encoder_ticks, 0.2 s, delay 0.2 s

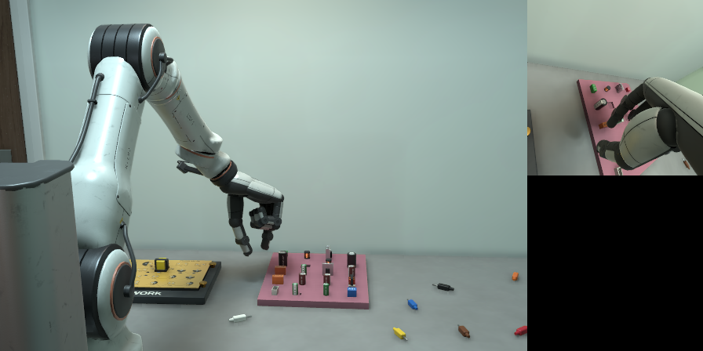R joints 2 31 93 -62 47 64, 732 -132 100, -6 -11 -99, 70 -71 3, 11, tips 30 42 177, 30 92 178, 8 57 91, -14 54 83, -30 53 77. Torso joints 487. Base. Camera -658 -344 593, 96 14 -23, 13 -99 -3
2076,2405,3108,1338,2579,2774,11,30,42,177,30,92,178,8,57,91,-14,54,83,-30,53,77,487,0,0,2048

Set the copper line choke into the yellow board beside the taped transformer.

2143,2499,2958,1302,2803,2758,11,31,42,177,30,91,179,8,58,91,-14,54,83,-29,53,78,487,0,0,2048
